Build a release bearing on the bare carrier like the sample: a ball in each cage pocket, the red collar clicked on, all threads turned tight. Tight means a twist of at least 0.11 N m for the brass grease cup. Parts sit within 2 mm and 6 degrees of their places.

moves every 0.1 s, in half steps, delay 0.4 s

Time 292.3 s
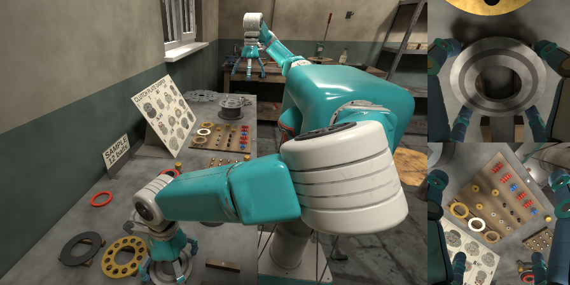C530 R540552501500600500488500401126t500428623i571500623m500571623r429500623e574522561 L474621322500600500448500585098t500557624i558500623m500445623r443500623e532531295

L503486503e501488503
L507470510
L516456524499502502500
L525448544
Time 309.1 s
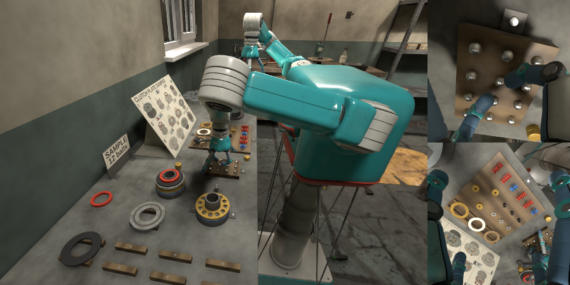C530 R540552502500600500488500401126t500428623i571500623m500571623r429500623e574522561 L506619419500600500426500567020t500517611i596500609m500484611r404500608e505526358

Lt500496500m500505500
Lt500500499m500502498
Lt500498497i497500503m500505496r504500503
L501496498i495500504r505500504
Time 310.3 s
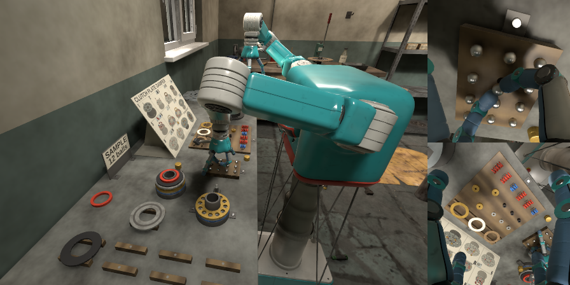C530 R540552502500600500488500401126t500428623i571500623m500571623r429500623e574522561 L506619418500600500426499567008t500511610i590500614m500489610r411500614e505526356

L495494426488498508500i497500502r503500502e513478464
L495496426488498508500i497500501e515480467
L494496425490498509500
L494498425490498509500
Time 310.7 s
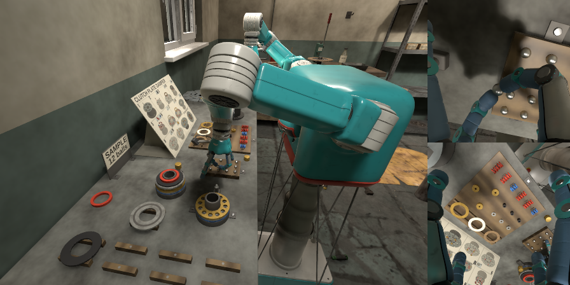C530 R540552502500600500488500401126t500428623i571500623m500571623r429500623e574522561 L504614404493600494425499566008t500511610i584500618m500489610r417500618e508519347

L494500430490498509500
L496504446490500507500
L497506462494500504500
L500504480
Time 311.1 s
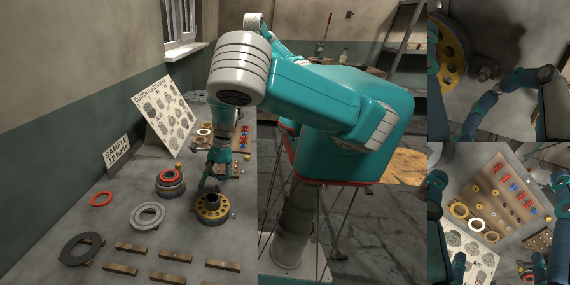C530 R540552502500600500488500401126t500428623i571500623m500571623r429500623e574522561 L502613387487598486424500565008t500511610i579500620m500489610r420500620e511515338

L501500494
hold
hold
L503506499499498502500
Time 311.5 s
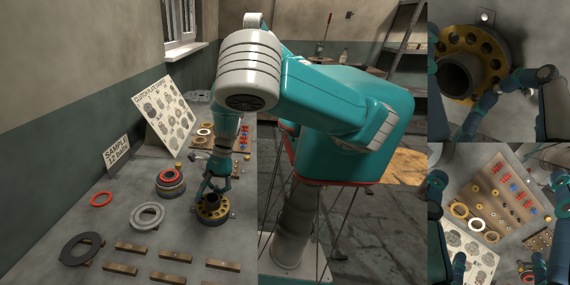C530 R540552502500600500488500401126t500428623i571500623m500571623r429500623e574522561 L500614375483596480423500564008t500511610i579500620m500489610r420500620e513515331

L503512499t500498499m500504498
L503512499t500499500m500501500
L500508500t500501500m500499500e496502509
Lt500502500m500498500
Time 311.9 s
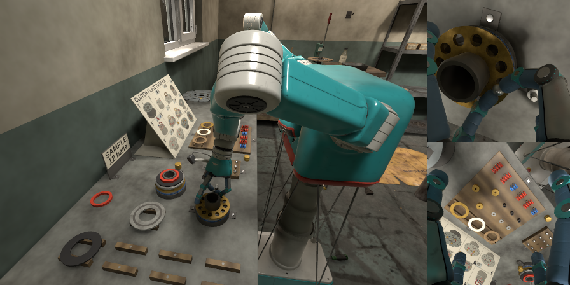C530 R540552502500600500488500401126t500428623i571500623m500571623r429500623e574522561 L500615374482596479423500564008t500511610i579500620m500489610r420500620e513515331

Lt500503499m500497499
hold
L502496501t500502500i507500496m500498500r493500496
L507484510501502498500i509500495r490500493
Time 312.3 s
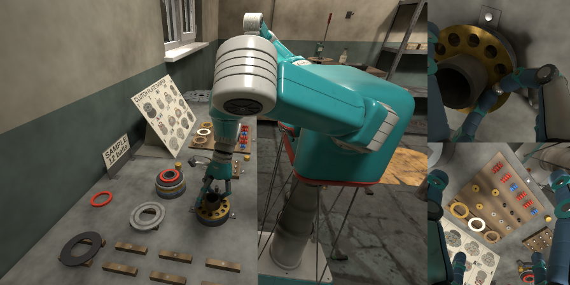C530 R539552501500600500488500401126t500428623i571500623m500571623r429500623e574522561 L500618374482596479423500564010t500512611i579500620m500488611r420500620e512516332

L514470522503506497500t500501501i513500492m500499501r488500491
L527474547507518494500i510500493r490500492
L540486572511530490500t500502501i508500494m500498501r492500494
L549496587514534484500t500502500i505500496
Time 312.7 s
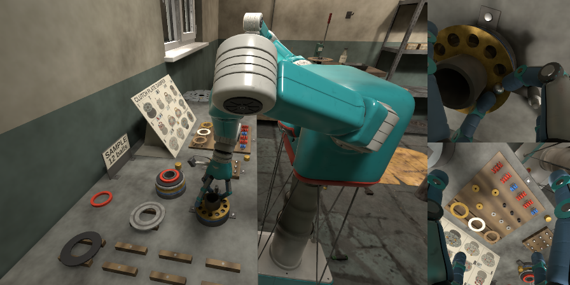C530 R539552501500600500488500401126t500428623i571500623m500571623r429500623e574522561 L500617374482596479423500564015t500514610i582500618m500486610r417500619e512516332

L550502590514536482500e483512549
L548506589514536482500m500499500e483516554
L546510584512534483500
L535514564508526486500
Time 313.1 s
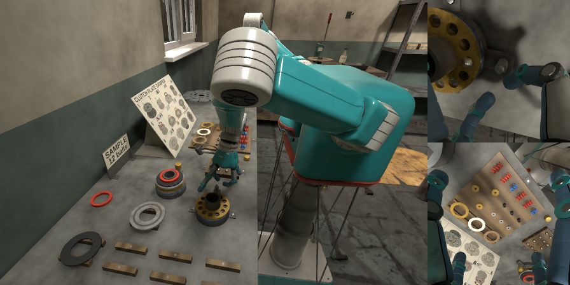C530 R540552502500600500488500401126t500428623i571500623m500571623r429500623e574522561 L507613386486598487434500575018t500516611i594500610m500485611r405500610e512514336

L523514543506518492500
L513508521
L506500507501502498500
hold
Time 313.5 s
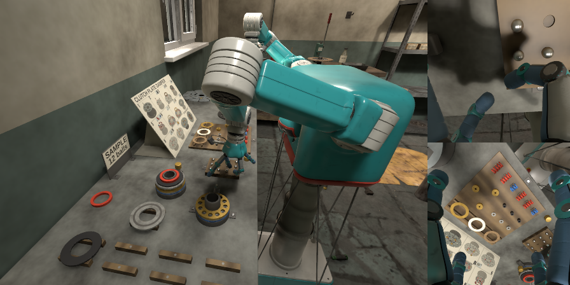C530 R540552502500600500488500401126t500428623i571500623m500571623r429500623e574522561 L518616405497600498455500589020t500517611i596500609m500484611r404500609e508518347

hold
L499508497
L501518498502502501500
L501520498
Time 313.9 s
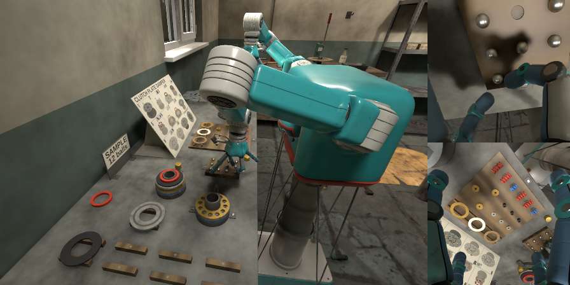C530 R540552502500600500488500401126t500428623i571500623m500571623r429500623e574522561 L520617409500600500460500592020t500517611i596500609m500484611r404500609e507521352

L501518498t500496500m500504500
L501512498t500495500m500505500
L500506500t500495500m500505500
Lt500496500m500505500
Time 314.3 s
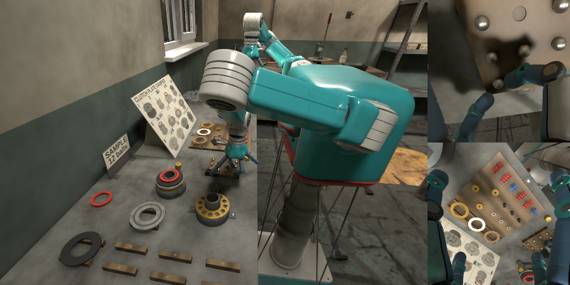C530 R540552502500600500488500401126t500428623i571500623m500571623r429500623e574522561 L520620409500600500461500592020t500517611i596500609m500484611r404500609e506523352

Lt500496500m500505500
Lt500500499m500501499
Lt500498498i498500502m500504497r501500501
L503496499t500498497i495500504m500505496r504500504
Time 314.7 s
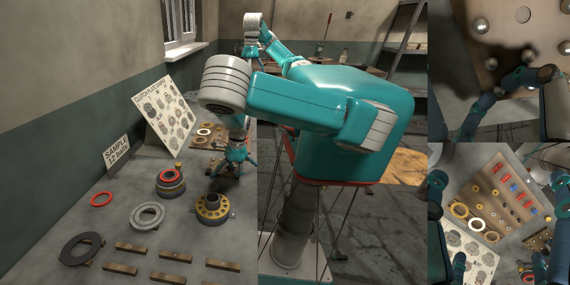C530 R540552502500600500488500401126t500428623i571500623m500571623r429500623e574522561 L520623409500600500461499592011t500512611i596500609m500488611r404500609e505525352

L501488498t500497498r506500505
L499474493i495500504r506500505
L495466482498500504500i495500504r505500504
L486466461497500507500t500498499i494500504m500504498r504500503e516464470
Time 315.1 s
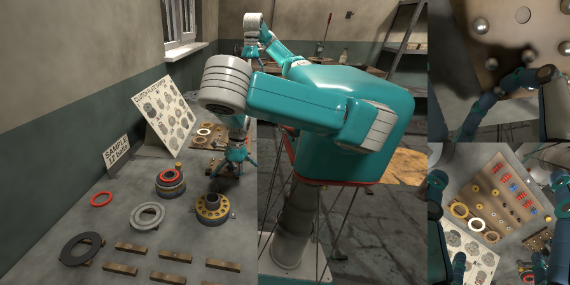C530 R540552502500600500488500401126t500428623i571500623m500571623r429500623e574522561 L520623408500600500461499592009t500511611i595500610m500489611r405500609e505525352

L480472441495502511500m500502499r501500501
L476478430494502515500r499500499
L473484427493502516500
L473488427494502515500
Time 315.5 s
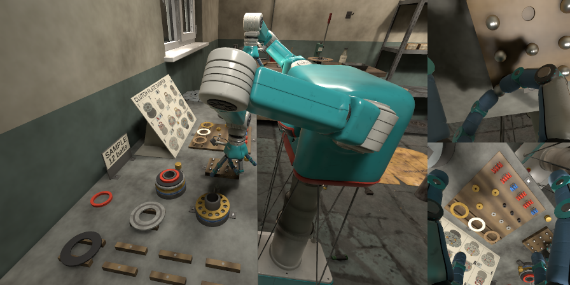C530 R539552502500600500488500401126t500428623i571500623m500571623r429500623e574522561 L519617406498600500461499592008t500511610i589500615m500490610r411500615e506522349

L473492427494502515500e522486446
L473494427494502515500e523488447
L474498430494504515500i501500499r496500497e523494453
L481504444493502512500e515502461
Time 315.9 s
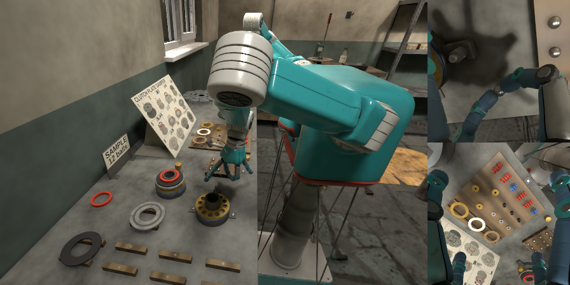C530 R540552501500600500488500401126t500428623i571500623m500571623r429500623e574522561 L513614393488599496462499593009t500511610i585500617m500489611r412500616e510515339

L486506461496502509500e509508474
L494504480498500504500
L499500493
hold
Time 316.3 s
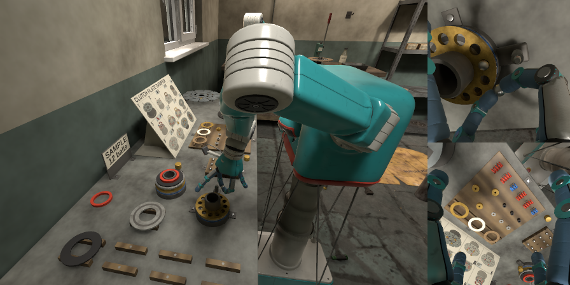C530 R540552501500600500488500401126t500428623i571500623m500571623r429500623e574522561 L506613377478597492464499593009t500511610i585500617m500489611r413500616e515513326

hold
L502506501
L503514503t500499500
L501514503m500501500r499500500
L502510501t500501500m500499500
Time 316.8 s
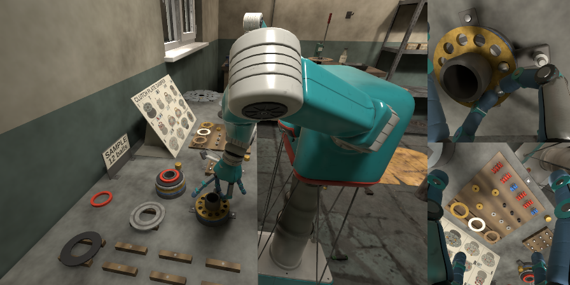C530 R540552502500600500488500401126t500428623i571500623m500571623r429500623e574522561 L504614371474596491465500594009t500511610i586500616m500489611r411500615e517514323

Lt500502499m500498500
Lt500503499m500497499r500500501
Lt500502500i501500500m500497500r499500500
L502496501i505500497r497500498
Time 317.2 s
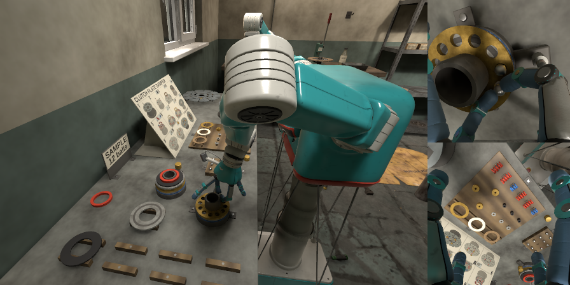C530 R539552502500600500488500401126t500428623i571500623m500571623r429500623e574522561 L504617372474596491465500594009t500511611i586500616m500489611r411500615e515516324

L502484510t500501501i507500495r495500496
L505470524500502496500i507500495r495500495
L509474554502502490500i506500495r496500496
L515484581506502485500t500502500m500498500r497500497e480492561
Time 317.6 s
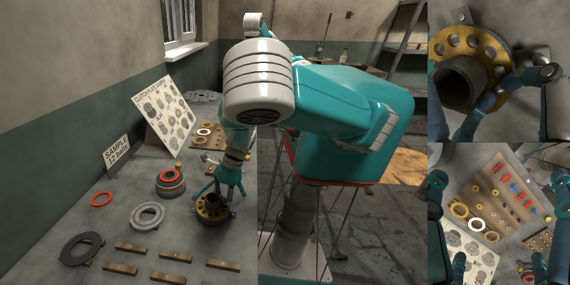C530 R540552502500600500488500401126t500428623i571500623m500571623r429500623e574522561 L504618372474596491465500594014t500514610i586500616m500486610r410500614e515517324

L516496597508504482500r498500498e474502574
L517502601509504480500i502500498r498500498
L518508598507504479500i502500498
L517510591506504481500i502500498r498500498
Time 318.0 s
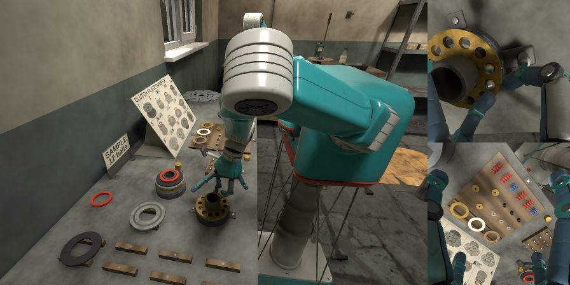C530 R540552501500600500488500401126t500428623i571500623m500571623r429500623e574522561 L505614376476597491465500594016t500515611i594500611m500485611r407500611e514514328

L513512569506502485500r498500498
L508514545504502491500i502500498
L506508522i502500498r497500497
L504500506503500499500i502500498
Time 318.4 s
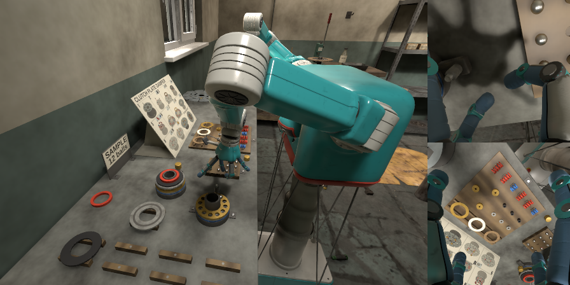C530 R540552502500600500488500401126t500428623i571500623m500571623r429500623e574522561 L510614399492600497468500595019t500516611i593500612m500484611r409500613e509517343

L502498501
L501498498500500500500
Li504500497
L500498500
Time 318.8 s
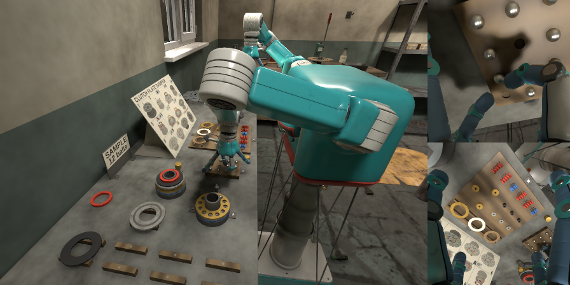C530 R539552501500600500488500401126t500428623i571500623m500571623r429500623e574522561 L512617410500600499470501595020t500516611i591500613m500484611r410500614e506522351

L501508498
L499516497i503500497
L499520497i503500497
L501518498t500496500m500504500r493500494
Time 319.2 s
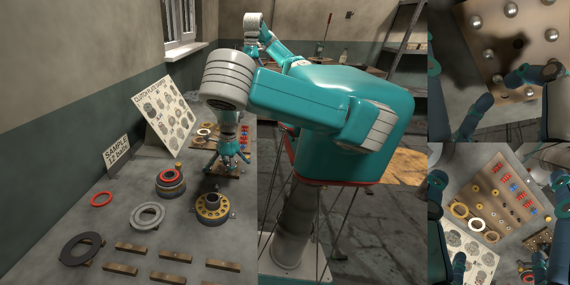C530 R539552502500600500488500401126t500428623i571500623m500571623r429500623e574522561 L512617410500600500469500595020t500516611i590500614m500484611r410500614e506522351

L503512499t500495500m500505500
L502506501t500495500r494500495e499500506
Lt500495500m500505500
Lm500505500
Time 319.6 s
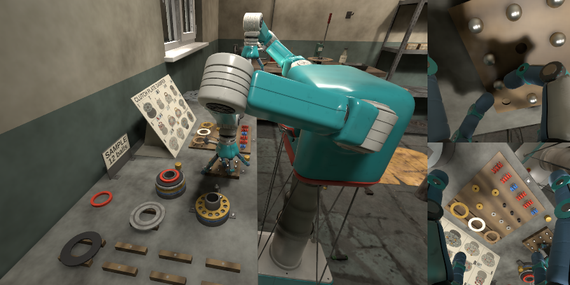C530 R540552501500600500488500401126t500428623i571500623m500571623r429500623e574522561 L512620410500600500469500595020t500516611i593500611m500484611r410500614e506524351

L501500498t500500499m500502498
L501500498t500499497i501500499m500505496r502500502
L501496498i498500502r505500505
L501488498t500497498i496500503r507500506
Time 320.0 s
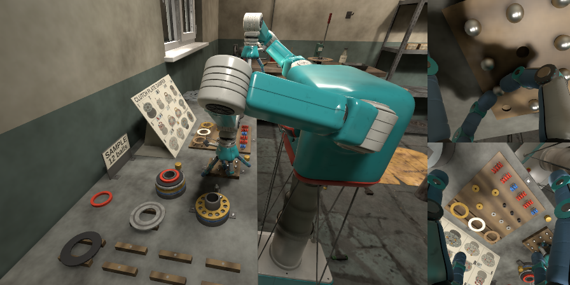C530 R540552502500600500488500401126t500428623i571500623m500571623r429500623e574522561 L512623410500600500469500595010t500511611i593500612m500488611r405500610e505525352

L501476494t500497499m500504498r506500505
L499468487499502502500i497500502r505500504
L499464467498510505500i496500503
L498466449498518510500
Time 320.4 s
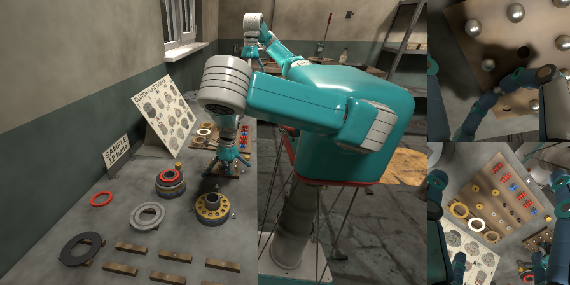C530 R539552502500600500488500401126t500428623i571500623m500571623r429500623e574522561 L512623410500600500469500595009t500511610i592500613m500489610r406500610e505525352

L498470436496522514500
L498474431496524514500i499500500
L497480429496524514500e527472440
L495486428499524513500e530478437
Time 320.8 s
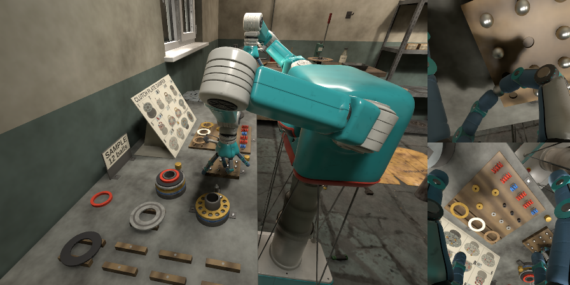C530 R539552502500600500488500401126t500428623i571500623m500571623r429500623e574522561 L511617406498600499472500596008t500511610i588500615m500489610r412500615e507521348

L495494428499524513500i497500502
L495500426501524513500i495500503
L497504429501522513500
L499506434501520513500
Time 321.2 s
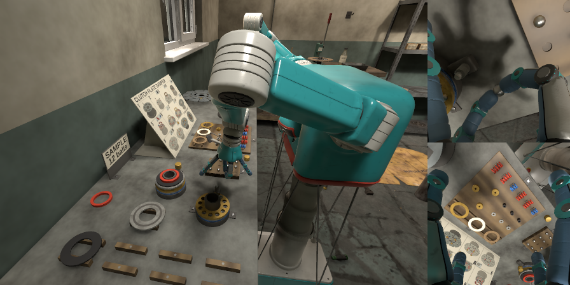C530 R540552502500600500488500401126t500428623i571500623m500571623r429500623e574522561 L510612394489599498487500599008t500511610i585500618m500489610r413500616e512514335

L498510449500516511500e529510445
L498512464499512506500e519508467
L499508482
L501500494499502502500
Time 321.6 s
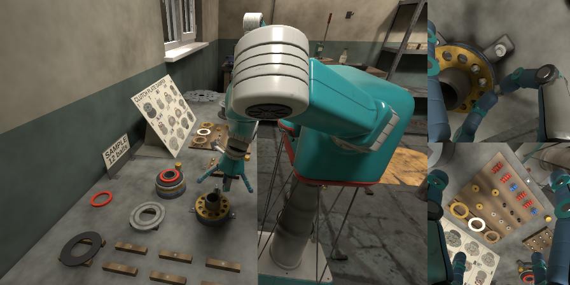C530 R539552501500600500488500401126t500428623i571500623m500571623r429500623e574522561 L508612376478597502507500600008t500511610i581500619m500489610r413500616e519514319

hold
hold
L502506501501500498500
L504514502503500499500i499500500m500503498
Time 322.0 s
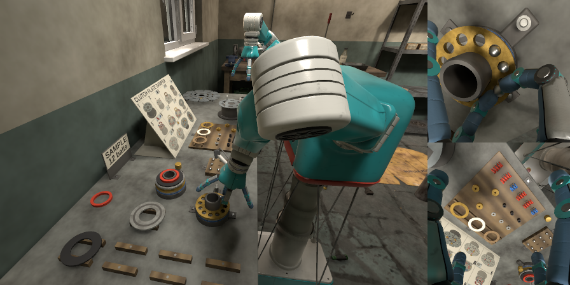C530 R540552501500600500488500401126t500428623i571500623m500571623r429500623e574522561 L507614368473596504516500599008t500511610i580500620m500489610r413500616e523516310

L504514502t500499500m500501500
L502510501t500501500i501500500m500499500
Lt500502500i501500500m500498500
Lt500503499m500497499
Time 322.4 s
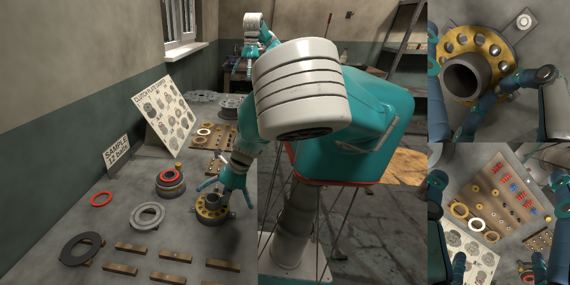C530 R540552502500600500488500401126t500428623i571500623m500571623r429500623e574522561 L507615368473596504516501599008t500511610i580500620m500489610r413500616e523516310

Lt500502500
L500494500t500502500i507500495m500498500r496500497
L502476501501502498500i510500494m500499501r495500496
L500458504499504497500t500501501i511500493m500499501e519478491
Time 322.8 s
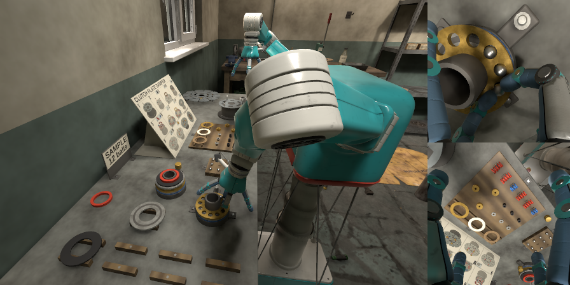C530 R540552502500600500488500401126t500428623i571500623m500571623r429500623e574522561 L507618368473596505516500599011t500512611i581500620m500488611r413500616e522518310

L498446530499510493500i510500493r496500497e508472508
L495446557497518488500t500502500i506500495m500498500e489466539
L490464583496522485500t500502500e465472574
L489486600495524482500i502500498r497500497e449488596
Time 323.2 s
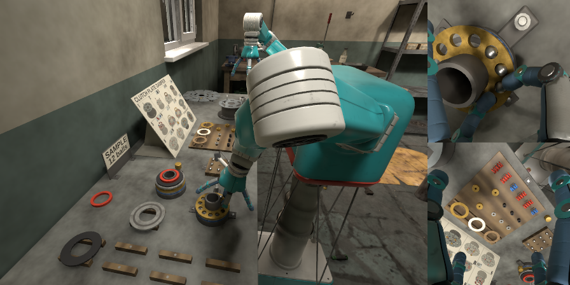C530 R539552501500600500488500401126t500428623i571500623m500571623r429500623e574522561 L507616368473596505517499599015t500514610i585500617m500486610r411500614e523517310

L488504606495524482500r497500497e444504607
L489516604496524485500i501500499r497500497
L492530597495522487500
L493542586495520487500
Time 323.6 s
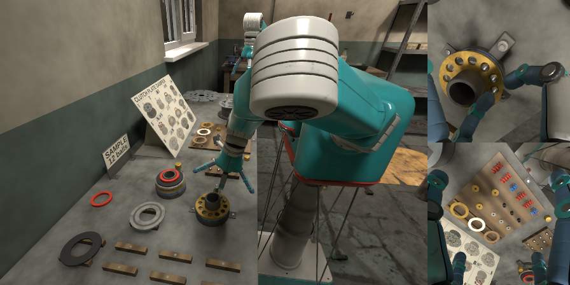C530 R540552501500600500488500401126t500428623i571500623m500571623r429500623e574522561 L506606379481598505528500596019t500516611i595500610m500484611r408500612e521511317

L494542563496516489500
L497534540496512494500
L501518518499506497500
L500504504
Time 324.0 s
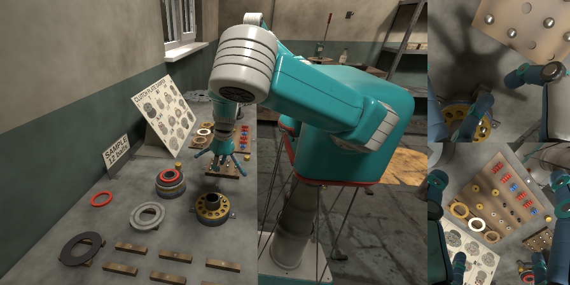C530 R540552502500600500488500401126t500428623i571500623m500571623r429500623e574522561 L505610402494600503545500589020t500517611i596500609m500483611r408500612e510515340

hold
hold
L503506499
L503516497499502502500
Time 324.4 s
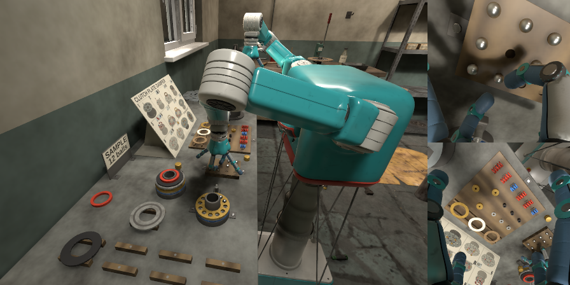C530 R539552502500600500488500401126t500428623i571500623m500571623r429500623e574522561 L504617412500600500553500585020t500517611i596500609m500483611r408500612e506523351

L501520498
L500518500t500496500m500504500
L500512500t500495500
Lt500495500m500505500e499502506
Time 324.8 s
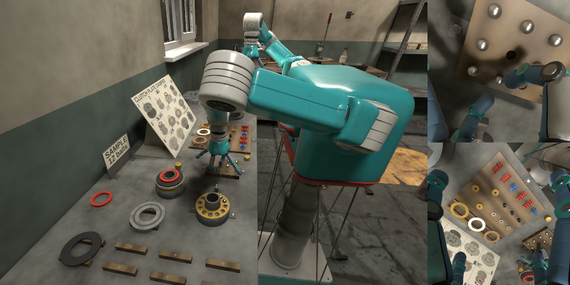C530 R540552502500600500488500401126t500428623i571500623m500571623r429500623e574522561 L504618412500600501553499585020t500517611i596500609m500483611r408500612e506523351

L503500499t500495500m500505500
Lt500496500m500505500
Lt500500499m500501500
L501498498t500499498i499500501m500503497r497500497
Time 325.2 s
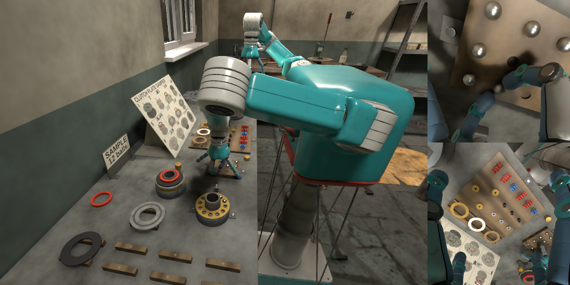C530 R539552502500600500488500401126t500428623i571500623m500571623r429500623e574522561 L504622411500600500553500585015t500514611i596500609m500486611r408500612e505526352

L501496498t500497497i495500504m500505496r500500499
L501488498r502500502
L502474495i495500504r503500502
L504464486i495500504r502500502
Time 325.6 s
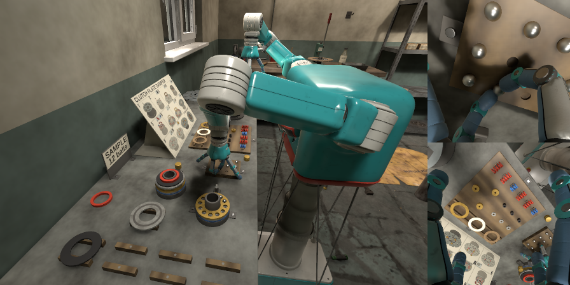C530 R540552502500600500488500401126t500428623i571500623m500571623r429500623e574522561 L504622411499600500553500585009t500511611i596500609m500489612r408500612e505525353

L506458467503502503500i495500504
L507456450505504509500t500498499i494500504m500504498r503500502
L508458438507504510500i496500502m500502499r501500501e528458431
L510464432507506510500i499500501
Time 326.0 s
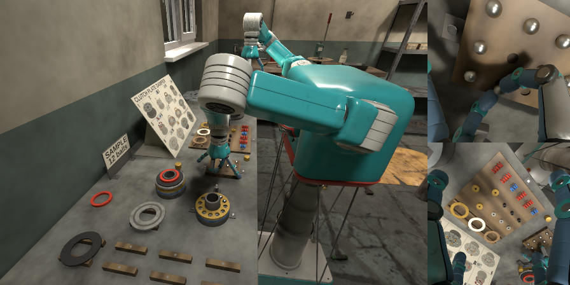C530 R539552502500600500488500401126t500428623i571500623m500571623r429500623e574522561 L504620411500600500553500585008t500511610i591500612m500489610r411500614e506524352

L510472428505506509500i499500500r499500499
L509482425505506509500i500500499r497500498
L510490423507506510500i501500499
L510496423507504510500
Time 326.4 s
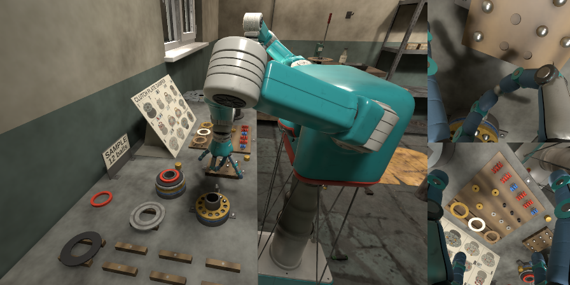C530 R540552501500600500488500401126t500428623i571500623m500571623r429500623e574522561 L505612401495600504555500583008t500511611i585500617m500489610r413500616e510516340

L510498423507504510500e554504417
L510500423505506509500e560506417
L510506428505506509500e561518422
L511516435505504509500e557524431
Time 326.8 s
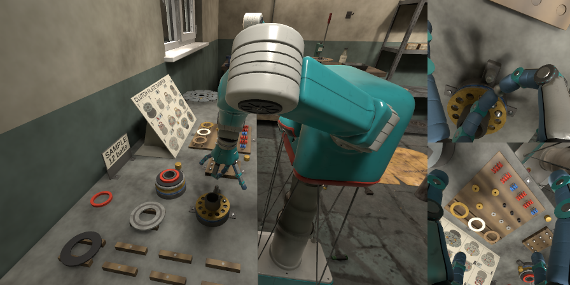C530 R539552502500600500488500401126t500428623i571500623m500571623r429500623e574522561 L506608385488599509559500581008t500511611i585500617m500489611r412500615e518513321

L506526457506504507500
L503530479
L501518494501502503500
L500504500
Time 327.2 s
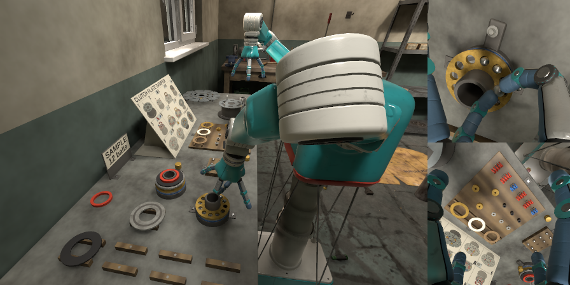C530 R540552502500600500488500401126t500428623i571500623m500571623r429500623e574522561 L507608369482597514562500578008t500511611i587500616m500489611r410500614e530515303

hold
hold
L500506500500498500500
L502514501t500499500
